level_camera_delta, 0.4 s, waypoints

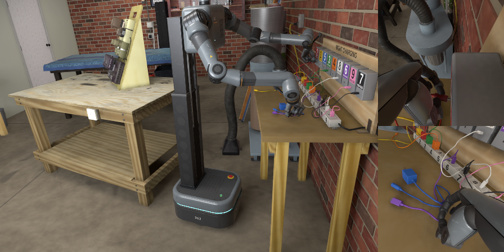R 488 555 1337, -21 94 27, 87 6 48, 0, tips 18 45 108, 25 57 109, 6 45 64, -14 43 56. L 861 415 1964, 46 86 -23, 24 -37 -90, 0, tips 11 -39 106, 25 -54 110, 6 -45 64, -14 -42 57. Base. Camera 1438, -3 39 92, 100 8 0

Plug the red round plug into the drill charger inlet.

R499500499500500500501t502516489i499485490m500500500r500499501 L499499498500500500515t508515503i501485499m500501511r500502511
